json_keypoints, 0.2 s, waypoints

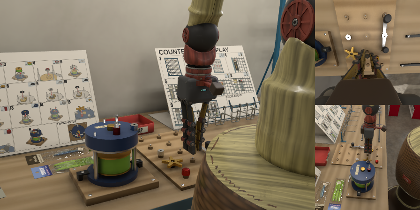R 278 -278 61, 0 0 -100, -64 -77 0, 15. Camera 84 472 385, 36 -89 -28, -93 -38 2
{"arm": {"points": [278.0, -278.2, 181.4, 289.4, -264.5, 61.4, 267.2, -291.1, 61.3]}}

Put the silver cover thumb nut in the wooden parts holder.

{"arm": {"points": [278.9, -278.1, 164.6, 288.6, -266.8, 44.7, 270.2, -288.9, 44.6]}}
